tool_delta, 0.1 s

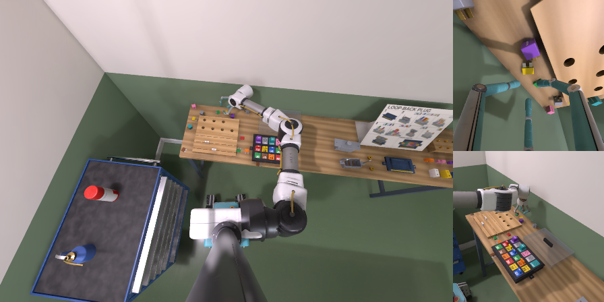R -18 1041 743, -42 87 28, -85 -26 -47, 43, tips 0 -28 200, 24 14 200, -24 14 199. Base. Camera 1093, 0 93 36, 100 0 0

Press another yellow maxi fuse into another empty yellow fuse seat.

R508495515498501496501t500500500i500500500m500501500 B500500500
